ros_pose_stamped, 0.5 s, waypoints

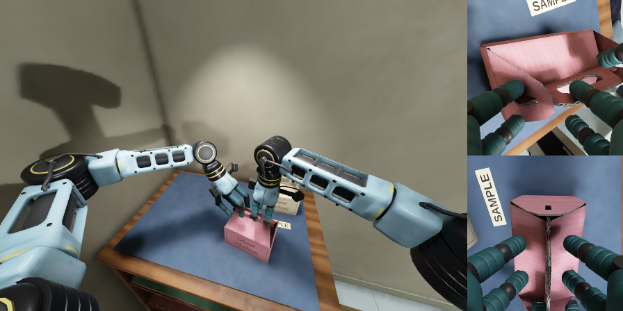R 460 91 176, 2 0 -100, -100 0 -2, 32, tips 19 -24 131, 19 24 131, -19 24 131, -19 -24 131. L 454 177 161, 0 -50 -87, -16 -86 49, 39, tips 19 29 132, 19 -27 131, -19 -28 131, -19 28 131. Base. Camera 136 41 583, 77 36 -53, 43 -90 0
right_pose: {position: {x: 0.4604, y: 0.0911, z: 0.1762}, orientation: {x: -0.708, y: 0.706, z: -0.007, w: 0.006}}
right_gripper: {position: 0.0319}
right_thumb: {thumb_x: 0.0187, thumb_y: -0.0242, thumb_z: 0.1310}
right_index: {index_x: 0.0186, index_y: 0.0240, index_z: 0.1312}
right_middle: {middle_x: -0.0186, middle_y: 0.0239, middle_z: 0.1308}
right_ring: {ring_x: -0.0186, ring_y: -0.0241, ring_z: 0.1307}
left_pose: {position: {x: 0.4536, y: 0.1773, z: 0.1609}, orientation: {x: 0.963, y: -0.076, z: 0.021, w: 0.258}}
left_gripper: {position: 0.0392}
left_thumb: {thumb_x: 0.0186, thumb_y: 0.0289, thumb_z: 0.1315}
left_index: {index_x: 0.0186, index_y: -0.0265, index_z: 0.1308}
left_middle: {middle_x: -0.0186, middle_y: -0.0277, middle_z: 0.1306}
left_ring: {ring_x: -0.0186, ring_y: 0.0276, ring_z: 0.1308}
base: {forward: 0.0000, left: 0.0000, turn_left: 0.000}

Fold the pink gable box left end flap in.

right_pose: {position: {x: 0.4618, y: 0.0097, z: 0.1757}, orientation: {x: -0.709, y: 0.705, z: -0.001, w: -0.001}}
right_gripper: {position: 0.0228}
right_thumb: {thumb_x: 0.0187, thumb_y: -0.0195, thumb_z: 0.1310}
right_index: {index_x: 0.0186, index_y: 0.0196, index_z: 0.1312}
right_middle: {middle_x: -0.0186, middle_y: 0.0201, middle_z: 0.1316}
right_ring: {ring_x: -0.0186, ring_y: -0.0204, ring_z: 0.1315}
left_pose: {position: {x: 0.4534, y: 0.1766, z: 0.1610}, orientation: {x: 0.963, y: -0.076, z: 0.021, w: 0.257}}
left_gripper: {position: 0.0405}
left_thumb: {thumb_x: 0.0186, thumb_y: 0.0279, thumb_z: 0.1305}
left_index: {index_x: 0.0186, index_y: -0.0283, index_z: 0.1307}
left_middle: {middle_x: -0.0186, middle_y: -0.0285, middle_z: 0.1309}
left_ring: {ring_x: -0.0186, ring_y: 0.0283, ring_z: 0.1310}
base: {forward: -0.0001, left: 0.0002, turn_left: 0.000}
